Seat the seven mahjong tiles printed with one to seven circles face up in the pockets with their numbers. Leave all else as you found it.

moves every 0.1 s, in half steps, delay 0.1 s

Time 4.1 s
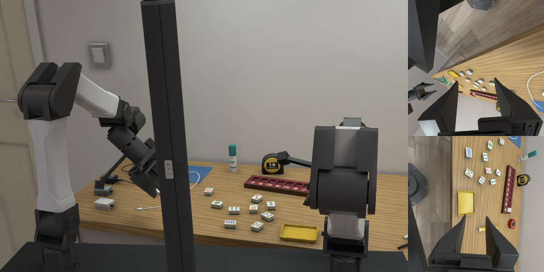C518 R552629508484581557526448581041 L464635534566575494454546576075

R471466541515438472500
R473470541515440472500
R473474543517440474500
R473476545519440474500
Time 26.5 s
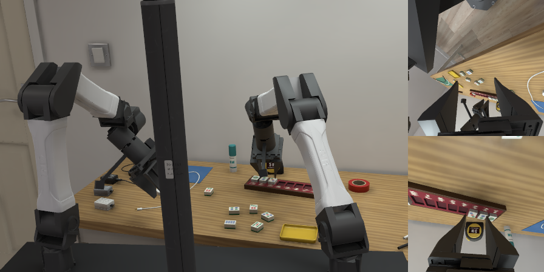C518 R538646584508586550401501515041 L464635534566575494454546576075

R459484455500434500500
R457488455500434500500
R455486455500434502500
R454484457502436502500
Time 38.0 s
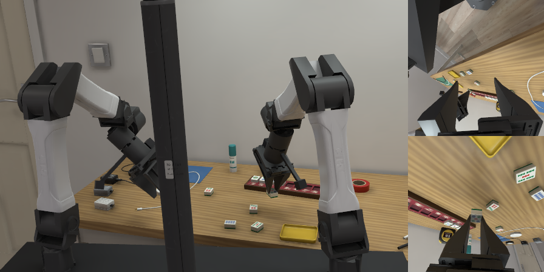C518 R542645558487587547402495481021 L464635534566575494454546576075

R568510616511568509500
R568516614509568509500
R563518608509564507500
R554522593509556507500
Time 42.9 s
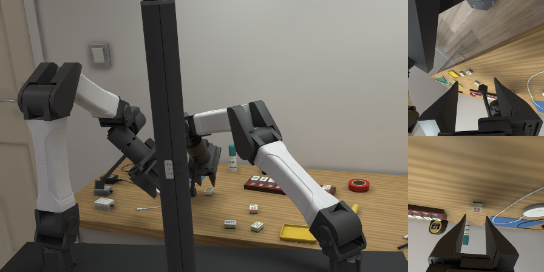C518 R495653586522576561405501532041 L464635534566575494454546576075

hold
R504520500498500496500
hold
hold
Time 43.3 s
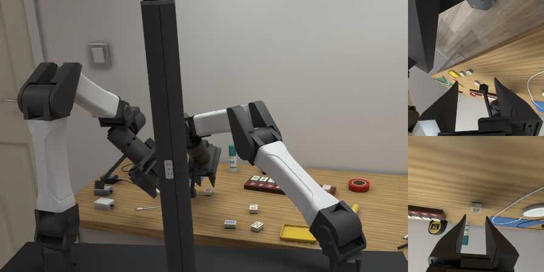C518 R494654586522576561405502532041 L464635534566575494454546576075

R509526505498500498500
R511536509498500500493
R511542509
R511544507
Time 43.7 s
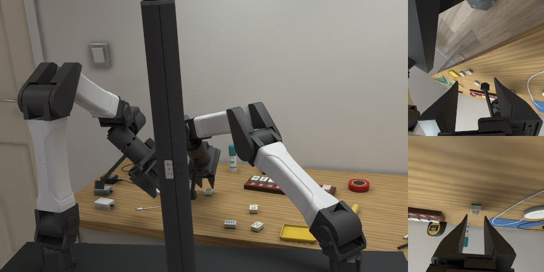C518 R495655587522576562405500532034 L464635534566575494454546576075

R512544503
R510540501496498498466
hold
R508528499496500500500
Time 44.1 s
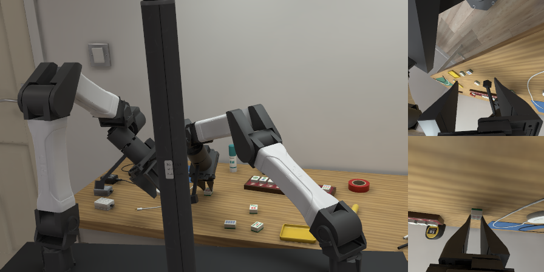C518 R495658588521575563405500532021 L464635534566575494454546576075

R511530495
R511524495
R508506497
R510480497498502500500
R530442501504502502500
R558412504509504505500
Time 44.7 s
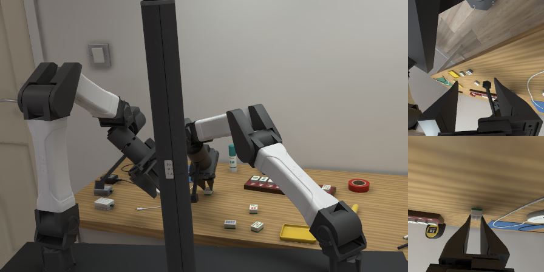C518 R496656588522575562405501532021 L464635534566575494454546576075

R592408504515506508500
R614422507521506510500
R631450498519504508500
R633470495517504506500
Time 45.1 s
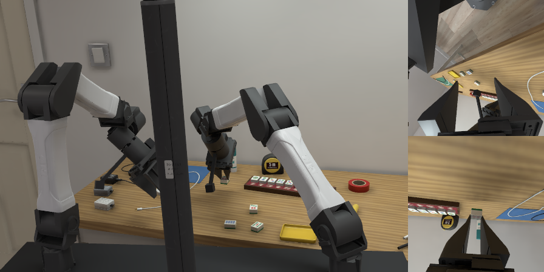C518 R515646587522571566407496536021 L464635534566575494454546576075

R636486489513504506500
R636492487514504504500
R636492489514504504500
R632492492516504504500
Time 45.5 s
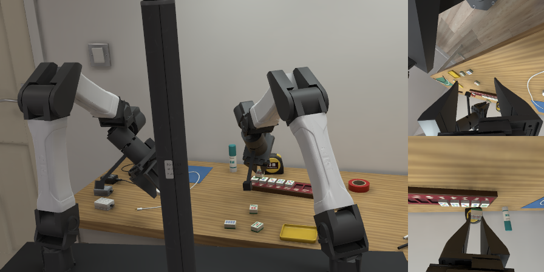C518 R542646586523566571408490539021 L464635534566575494454546576075

R615510497512504503500
R593530498508502503500
R558532500
R530530505504500502500
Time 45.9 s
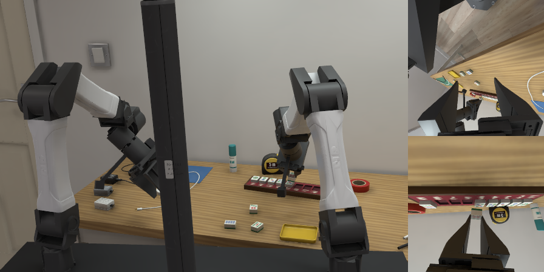C518 R562650584524563574410486541021 L464635534566575494454546576075

R514530502
R505530494496500500500
hold
hold
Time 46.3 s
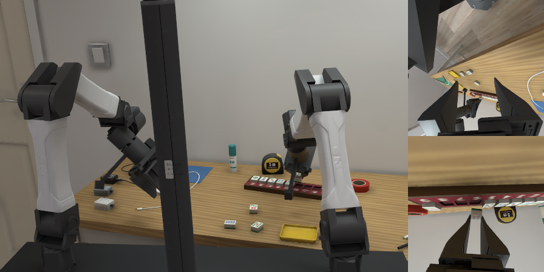C518 R564651586524561575410485541021 L464635534566575494454546576075

R495510491498502498500
R485504490500502498500
hold
R492498497
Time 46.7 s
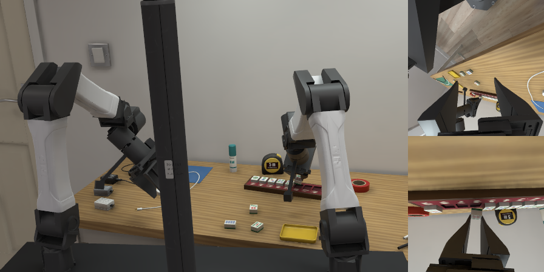C518 R563652584525562574410486542021 L464635534566575494454546576075

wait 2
R498498504500502500500
R500504504498502500500
R498512500496502502500
R494518497496500502500
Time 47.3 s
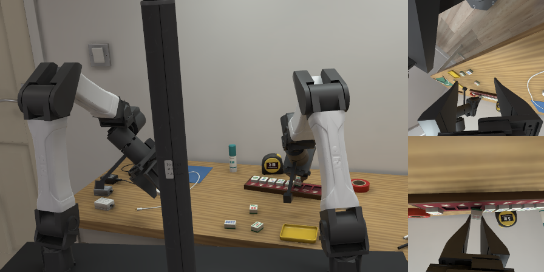C518 R563653584526563573411487543021 L464635534566575494454546576075

R492524495496498504500
R495526491
R495524489496500502500
R502526486494502499500
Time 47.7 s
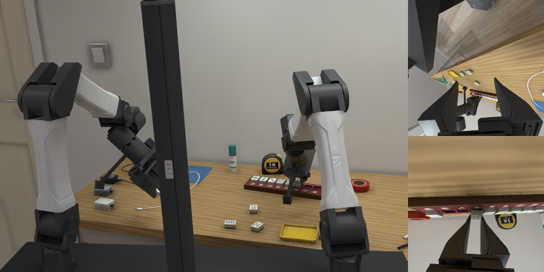C518 R563654583525564573410486542021 L464635534566575494454546576075

R502524486488502497500
R501522488483500494500
R499524490475500491500
R497526492469500491500
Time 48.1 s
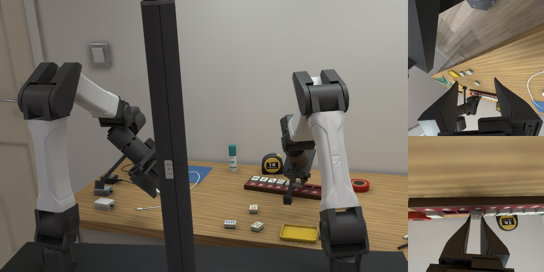C518 R563655583526567570410490543021 L464635534566575494454546576075

R497526490467500490500
R495528487469498491500
R495528487477498493500
hold
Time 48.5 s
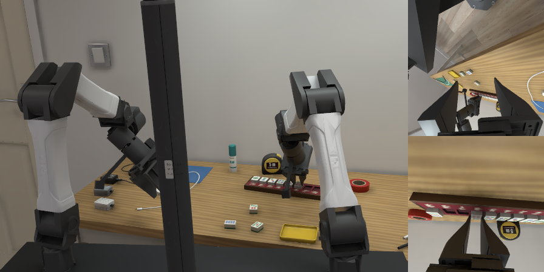C518 R563656583530575559411501545021 L464635534566575494454546576075

hold
R498528486490498497510
R498528486490498497504
R497520488492498499500
